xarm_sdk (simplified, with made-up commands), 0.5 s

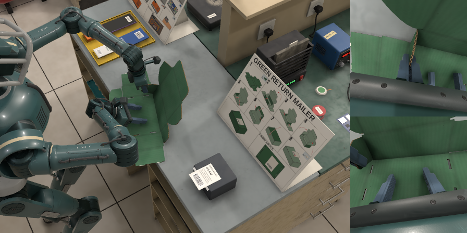R 480 -31 878, 81 -2 -58, -3 -100 0, 60. L 534 67 903, 15 -2 -99, -19 -98 0, 3. Base. Camera 247 -1022 2278, 21 54 -82, 93 -38 -1
right.set_servo_cartesian([480.5, -30.8, 877.7, -179.9, -54.5, -1.5])
right.set_gripper_position(463)
left.set_servo_cartesian([534.0, 66.7, 902.6, -179.8, -8.8, -10.8])
left.set_gripper_position(23)
base.move(0.0, 0.0, 0.0)

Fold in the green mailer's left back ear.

right.set_servo_cartesian([463.7, -26.6, 891.1, -179.8, -52.9, -1.6])
right.set_gripper_position(154)
left.set_servo_cartesian([524.3, 71.3, 873.3, -179.8, -15.1, -10.2])
left.set_gripper_position(0)
